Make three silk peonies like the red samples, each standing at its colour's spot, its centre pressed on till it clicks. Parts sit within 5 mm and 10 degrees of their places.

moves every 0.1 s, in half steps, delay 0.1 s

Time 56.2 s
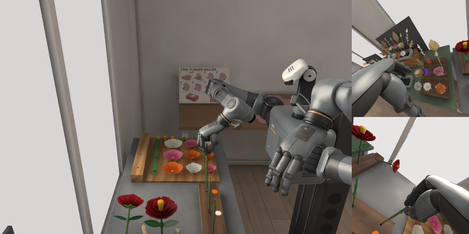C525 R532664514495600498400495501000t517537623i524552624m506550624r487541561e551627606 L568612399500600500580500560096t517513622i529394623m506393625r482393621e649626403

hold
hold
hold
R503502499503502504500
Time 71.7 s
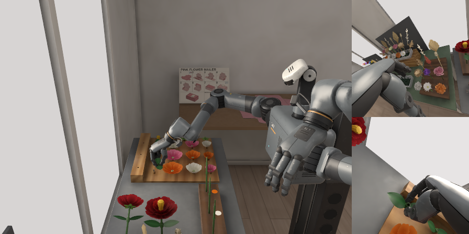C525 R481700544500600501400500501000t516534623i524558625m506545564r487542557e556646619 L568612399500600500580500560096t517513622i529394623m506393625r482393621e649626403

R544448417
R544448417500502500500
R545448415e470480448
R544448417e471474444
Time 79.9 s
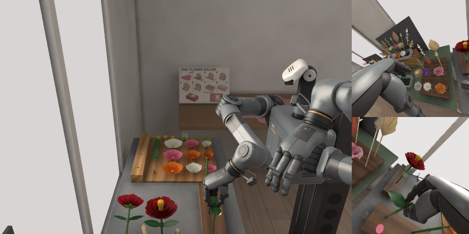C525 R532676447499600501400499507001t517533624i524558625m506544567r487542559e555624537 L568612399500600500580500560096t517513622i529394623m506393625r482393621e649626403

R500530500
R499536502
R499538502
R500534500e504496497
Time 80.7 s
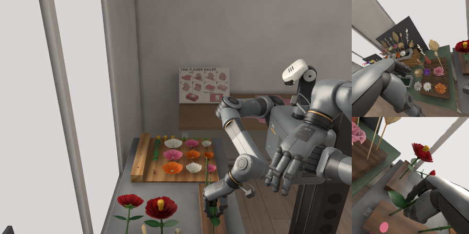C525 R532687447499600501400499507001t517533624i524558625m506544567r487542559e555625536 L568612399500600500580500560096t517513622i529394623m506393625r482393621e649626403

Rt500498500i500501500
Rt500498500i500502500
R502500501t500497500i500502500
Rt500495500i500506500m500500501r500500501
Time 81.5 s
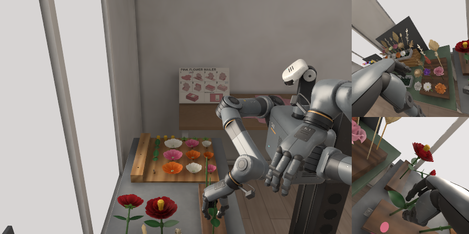C525 R532688447499600501400499507012t516526624i525566625m506544570r487541563e555625536 L568612399500600500580500560096t517513622i529394623m506393625r482393621e649626403

hold
Rm500500501
hold
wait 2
R500486500
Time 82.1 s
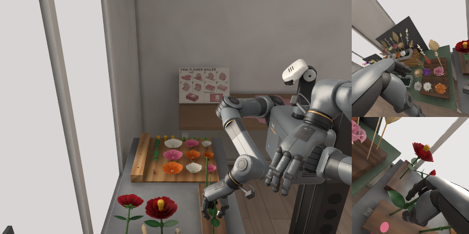C525 R532688447499600501400499507013t516526624i525567625m506544574r487540567e555625536 L568612399500600500580500560096t517513622i529394623m506393625r482393621e649626403

R500470500
R499450502
R500434500
R499426502
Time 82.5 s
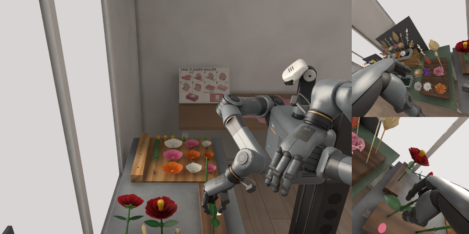C525 R531678447499600501400499507013t516526624i525567625m506544574r487540567e556621537 L568612399500600500580500560096t517513622i529394623m506393625r482393621e649626403

R498426504t500499500i500501500
R494434517e501466521
R484444537500498500500
R474464567
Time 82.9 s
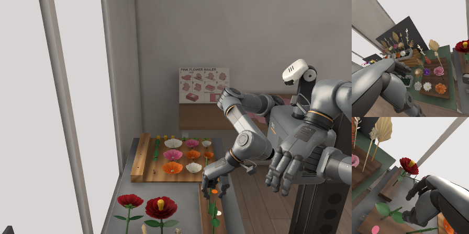C525 R531665449499600501400499507014t516525624i525568625m506544574r487540567e556616539 L568612399500600500580500560096t517513622i529394623m506393625r482393621e649626403

R463482591
R457496604e468494602
R456504605500498500500e475496603
R460512603e481504604
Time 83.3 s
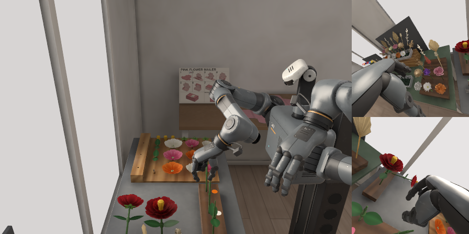C525 R522662469499600501400499506014t516525624i525568625m506544574r487540567e550613556 L568612399500600500580500560096t517513622i529394623m506393625r482393621e649626403

R460520601e487510600
R460530601e493516597
R459534598503498499500e500518593
R459538598e505522591
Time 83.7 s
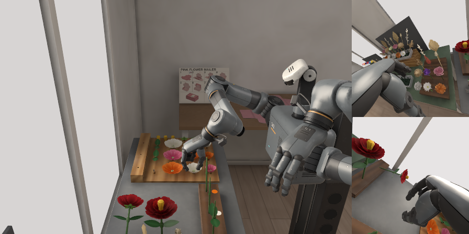C525 R514667491499600501400499505014t516525624i525568625m506544574r487540567e547615578 L568612399500600500580500560096t517513622i529394623m506393625r482393621e649626403

R459538598e512522590
R459540598500500500500e518522586
R460538596500498500500e524522585
R459538598e528522580
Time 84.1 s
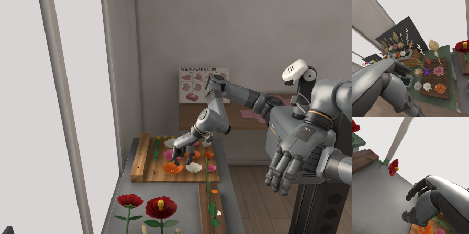C525 R504676514500600501400500504014t516525624i525568625m506544574r487540567e550621602 L568612399500600500580500560096t517513622i529394623m506393625r482393621e649626403

R459538598e532522576
R461540599e536520568
R462538597500498500500e539518563
R460538596e538520556
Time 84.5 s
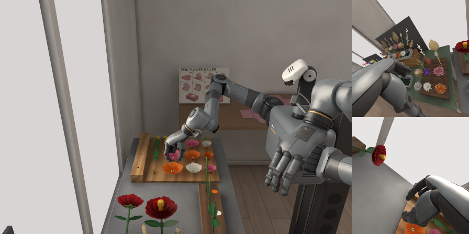C525 R495684535500600501400500503014t516525624i525568625m506544574r487540567e558626618 L568612399500600500580500560096t517513622i529394623m506393625r482393621e649626403

R459538598e539516552
R461540599e538514545
R461538599500498500500e536514540
R460538596e533514533
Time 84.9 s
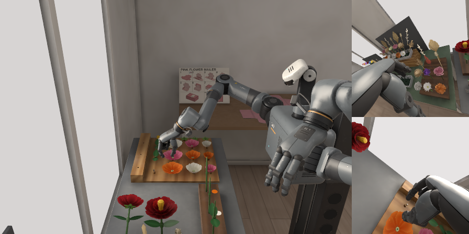C525 R488692553500600501400500502014t516525624i525568625m506544574r487540567e564628626 L568612399500600500580500560096t517513622i529394623m506393625r482393621e649626403

R459538598e529512527
R460538596e525514523
R461538595e520512518
R463536591e517510515
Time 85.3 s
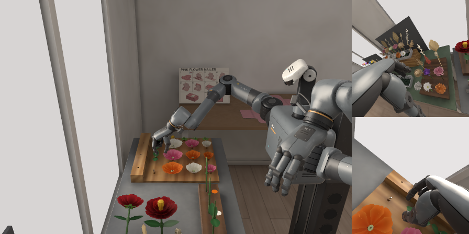C525 R479700574501600501400501501014t516525624i525568625m506544574r487540567e570631632 L568612399500600500580500560096t517513622i529394623m506393625r482393621e649626403

R467530582e511510510
R475526566500498500500e506506505
R480520550
R485512535
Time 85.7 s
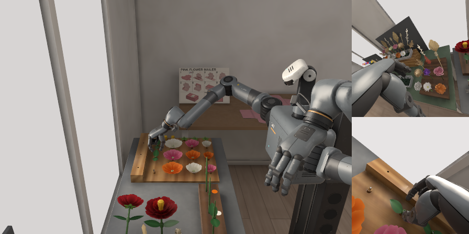C525 R473707591501600501400501500014t516525624i525568625m506544574r487540567e573633634 L568612399500600500580500560096t517513622i529394623m506393625r482393621e649626403

R490506520
R497504507
R499502502
hold
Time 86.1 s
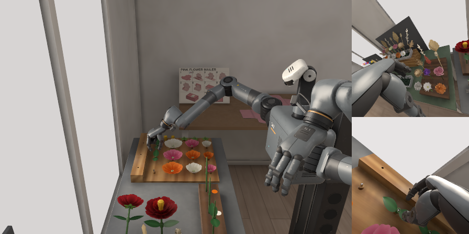C525 R471708594501600501400501500014t516525624i525568625m506544574r487540567e573634634 L568612399500600500580500560096t517513622i529394623m506393625r482393621e649626403

hold
R500510500
R501522498
R501532498
R500536500
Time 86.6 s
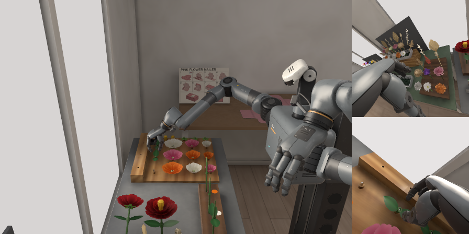C525 R471710594501600501400501500014t516525624i525568625m506544574r487540567e572635634 L568612399500600500580500560096t517513622i529394623m506393625r482393621e649626403

R502538501
R500534500t501504500i500497500
R500526500t501506500i500495500
R500516500i499495500
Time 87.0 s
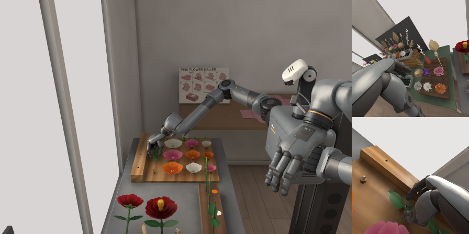C525 R471718594501600501400501500014t516525624i525568625m506544574r487540567e571638633 L568612399500600500580500560096t517513622i529394623m506393625r482393621e649626403

R502508501t500505500i499494500
Rt500505500i500494500
R500500500t500505500i500494500
Rt500505500i500494500
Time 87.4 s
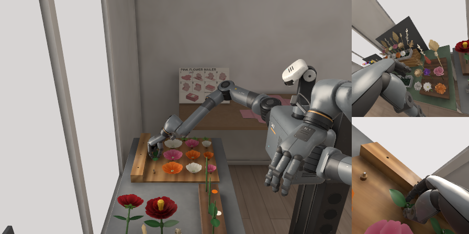C525 R471720594501600501400501500003t517533624i525560625m506544574r487540567e571640633 L568612399500600500580500560096t517513622i529394623m506393625r482393621e649626403

Rt500503499i500497499
Rt501506498i500493497m500500499r500500499
Rt501510496i499490495m500500497r500500497
Rt501511496
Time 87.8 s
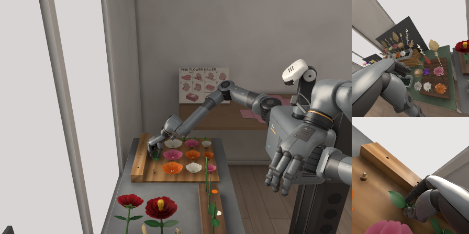C525 R471720594501600501400501500001t516533624i525558625m506544574r487540566e570640633 L568612399500600500580500560096t517513622i529394623m506393625r482393621e649626403

Rt502512497i499490497m500500497r500500497
Ri499490497m500500497r500500497
Rt503511497m500500497r500500497
R499488502m500500497r500500497
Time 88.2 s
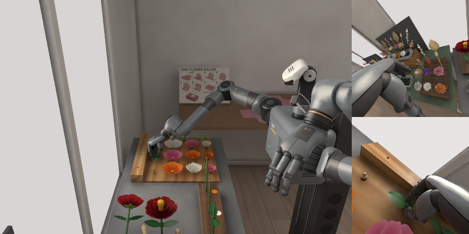C525 R471720594501600501400501500000t516535624i524558625m506544570r487540562e570640633 L568612399500600500580500560096t517513622i529394623m506393625r482393621e649626403

R500476500
R500462500i499489496m500500497r500501497
R504456497
R511456481
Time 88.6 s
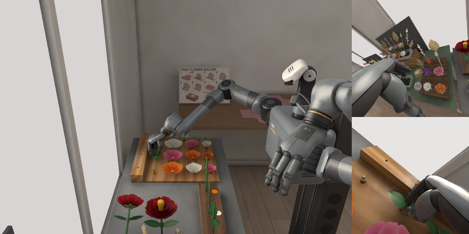C525 R471716594501600501400501500000t516535623i524558625m506544567r487540559e571638634 L568612399500600500580500560096t517513622i529394623m506393625r482393621e649626403

R521462461500502500500t503510497m500500497r500501498
R532458442e506478501
R540452426e502474496
R545448420500502500500
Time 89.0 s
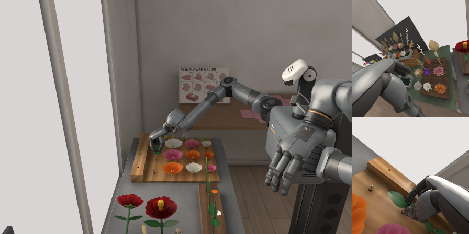C525 R476705585500600501400500501000t516535623i524558625m506544564r487542557e573632634 L568612399500600500580500560096t517513622i529394623m506393625r482393621e649626403

R545448420
R545448420500502500500
R546448418501502498500
R547448416501504498500
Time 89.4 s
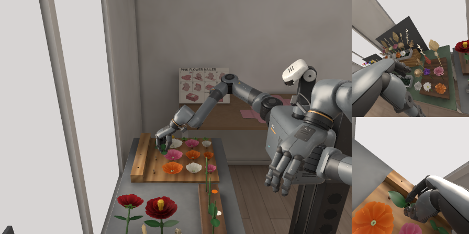C525 R486694568500600501400500503000t516535623i524558625m506544563r487542556e572629632 L568612399500600500580500560096t517513622i529394623m506393625r482393621e649626403

R546448418e476476475
R544446417500502500500e475474473
R545448420500502500500e472476466
R546448418498502499500e470474461
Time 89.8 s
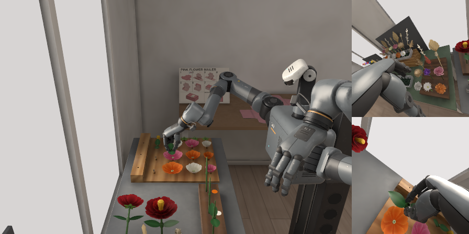C525 R495684552500600501400500505000t516535623i524558625m506544563r487542556e568625628 L568612399500600500580500560096t517513622i529394623m506393625r482393621e649626403

R546448418498502499500
R545448420501504498500
R546448418
R547452416500502500500
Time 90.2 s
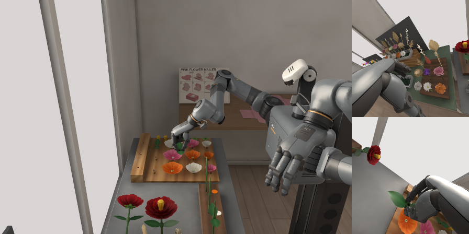C525 R506672532500600501400500508000t516535623i524558625m506544563r487542556e560618616 L568612399500600500580500560096t517513622i529394623m506393625r482393621e649626403

R548456414500502500500
R549462412500504500500e472466424
R550466411
R550474411
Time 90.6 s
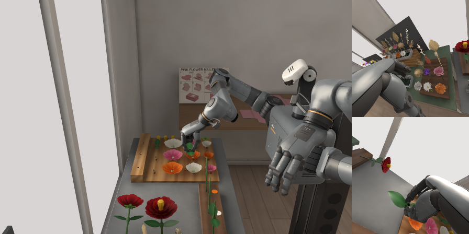C525 R515663516499600501400499510000t516535623i524558625m506544563r487542556e555613604 L568612399500600500580500560096t517513622i529394623m506393625r482393621e649626403

R550478411498502499500
R546484418
R543486425e495480422
R534490439
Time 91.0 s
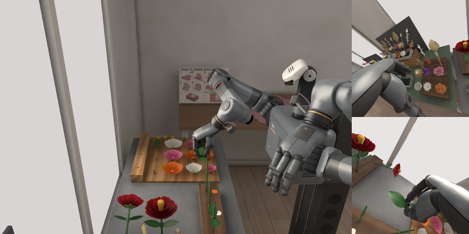C525 R527658495499600501401499511000t516535623i524558625m506544563r487542556e551608583 L568612399500600500580500560096t517513622i529394623m506393625r482393621e649626403

R527492453500500500500
R518496471
R510496483
R503498493t504510497m500501500r500501500
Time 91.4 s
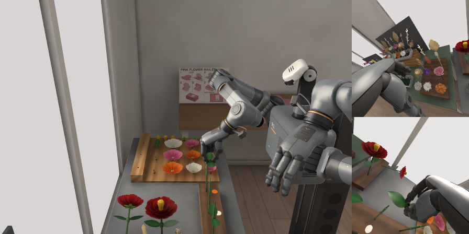C525 R532657487499600501401499511000t516535623i524558625m506544563r487542556e551606575 L568612399500600500580500560096t517513622i529394623m506393625r482393621e649626403

hold
hold
R502508492
R502518483
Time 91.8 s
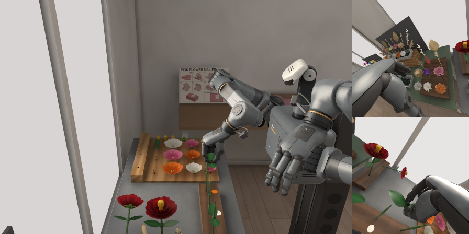C525 R533657486499600501401499511000t517535624i524558625m506545563r486543556e551606574 L568612399500600500580500560096t517513622i529394623m506393625r482393621e649626403

R502530472
R502534468
R501530474
R501522485
